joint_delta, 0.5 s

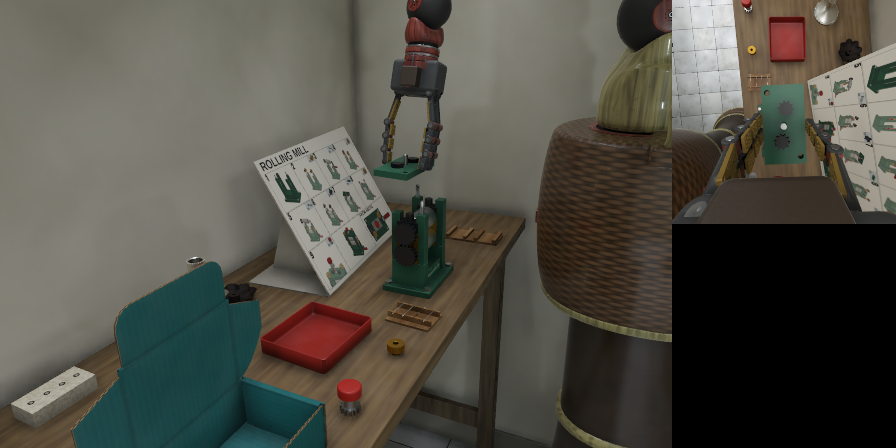R joints -18 10 18 128 -139 -21 70, 416 193 262, 5 26 -96, 100 -2 5, 67. Torso joints 385. Camera -4 1128 490, 50 -80 -33, -85 -52 -5

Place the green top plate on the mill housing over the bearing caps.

R485537507480498491496488
